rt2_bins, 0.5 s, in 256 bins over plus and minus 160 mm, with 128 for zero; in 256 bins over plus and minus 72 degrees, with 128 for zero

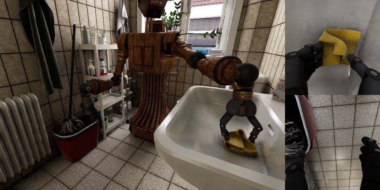R 578 -237 482, 0 0 -100, 0 100 0, 126, tips 0 -75 145, 23 74 147, 0 74 147, -23 74 147. L 646 682 685, 13 9 -99, 2 100 9, 59, tips 0 45 145, 23 -32 146, 0 -31 147, -23 -31 147. Camera 1216 580 1011, -82 -45 -34, -48 88 1

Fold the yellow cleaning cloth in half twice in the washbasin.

0 128 128 128 128 128 128 0 128 128 128 128 128 128 128 128 128 128 128 128 129 135 131 141 134 129 240 128 109 124 128 146 126 128 145 125 128 145 125
